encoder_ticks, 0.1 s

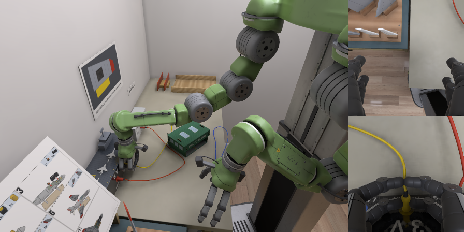R joints -5 20 32 43 39 -117 -28, 599 -152 31, 0 0 -100, 30 95 0, 0, tips 19 -9 130, 18 5 131, -18 12 129, -18 -12 129. L joints -10 -52 58 123 54 -140 136, 346 152 187, 34 -6 -94, -29 -96 -5, 126, tips 18 74 147, 18 -74 147, -18 -74 147, -18 74 147. Torso joints 738. Base. Camera 489 499 732, -12 -82 -57, -99 16 -3
1992,2278,2408,2543,2494,717,1728,0,19,-9,130,18,5,131,-18,12,129,-18,-12,129,1937,1458,2711,3447,2663,454,3599,126,18,74,147,18,-74,147,-18,-74,147,-18,74,147,738,0,0,2048

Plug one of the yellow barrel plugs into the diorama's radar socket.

1992,2280,2405,2541,2493,720,1726,23,19,-21,131,18,21,131,-18,20,131,-18,-21,131,1937,1458,2712,3446,2663,453,3599,126,18,74,147,18,-74,147,-18,-74,147,-18,74,147,738,0,0,2048
